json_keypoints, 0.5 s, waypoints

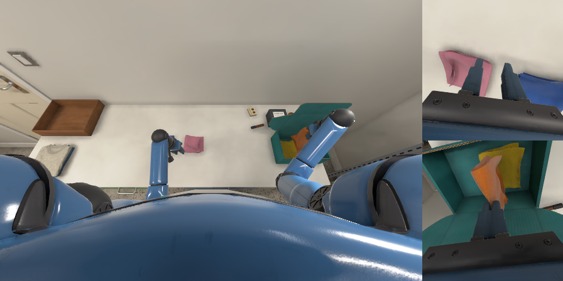R 454 -524 214, 18 -12 -98, 0 99 -13, 4. L 424 193 73, 7 -21 -98, 1 98 -21, 34. Base. Head 0 63. Camera 93 0 872, 46 0 -89, 0 -100 0
{"right": {"points": [432.3, -508.9, 330.8, 454.3, -535.7, 215.3, 454.4, -512.1, 212.3]}, "left": {"points": [415.9, 218.2, 190.0, 424.2, 219.7, 67.3, 423.7, 167.2, 78.4]}, "base": [0.0, 0.0, 0.000], "head": [0.000, 1.098]}

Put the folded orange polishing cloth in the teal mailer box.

{"right": {"points": [452.6, -500.4, 295.3, 463.9, -521.4, 177.0, 463.9, -495.9, 175.2]}, "left": {"points": [416.0, 218.0, 190.0, 424.3, 219.5, 67.3, 423.8, 167.0, 78.4]}, "base": [-0.1, -0.2, 0.000]}
